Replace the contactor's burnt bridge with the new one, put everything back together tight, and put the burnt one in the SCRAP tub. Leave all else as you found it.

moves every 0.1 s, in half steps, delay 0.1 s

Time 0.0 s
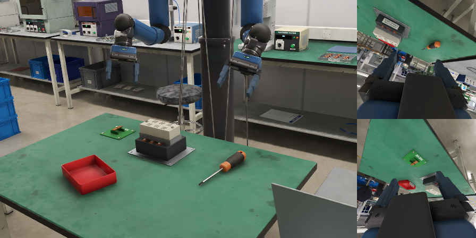C522 R440599609495586449593523529094e474571710 L540598558453567442587523456094e574571671

hold
B501501501
B505503502
B511506504
B517509506
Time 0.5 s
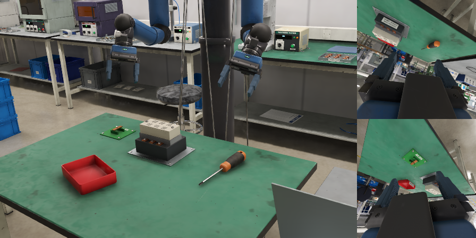C522 R441599607495586449593523530094e474571707 L542597557454567442587523456094e574571669

B521511509
B525514511
B529516512
B533518513
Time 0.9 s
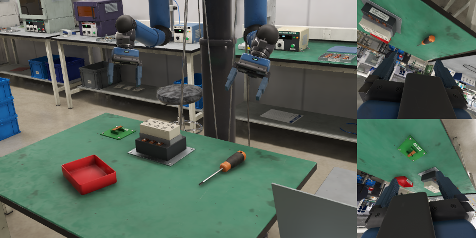C522 R446599591497586449592523533094e476571693 L548598544455567440588523459094e577571658

B535519514
B536520515
B537521516
B538522516
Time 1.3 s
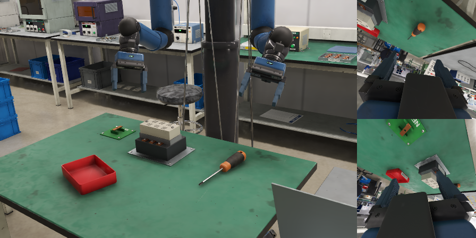C522 R454599570499586449590523537094e479571673 L558598527458567438590523463094e582571642

B538522516
B537521516
B535519515
B533518513
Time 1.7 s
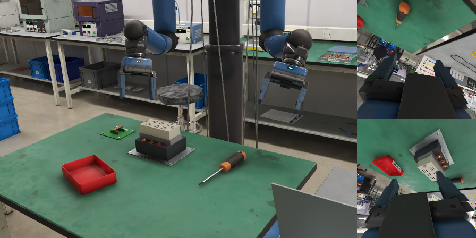C522 R463599550501586449588523541094e482571656 L569598512461567437592523467094e587571630

B530516512
B526514511
L499498503 B522512509
B517510507
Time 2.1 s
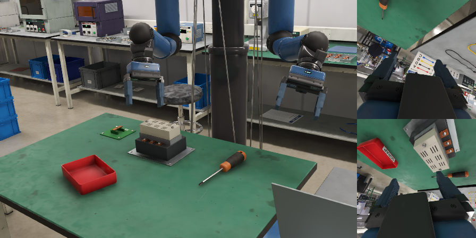C522 R471600532503586449587523544094e487571636 L578598497463567435593523471094e592571615

B512507505
B507503503
hold
hold
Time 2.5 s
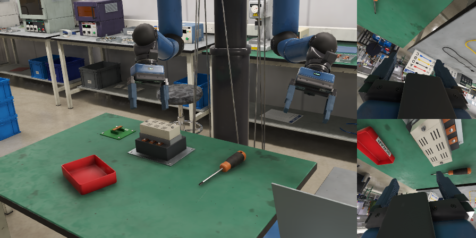C522 R474600527503586449586523545094e488571632 L581598494464567435593523472094e594571611

R498498504
hold
hold
hold
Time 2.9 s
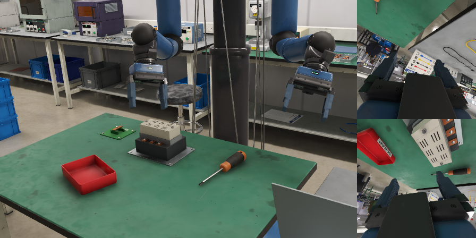C522 R473599528504586449586523545094e488571632 L580598495464567435593523472094e594571611

R526512488505482511460
R551524479509460521460
R568534472513444527460
R578538466515436531500
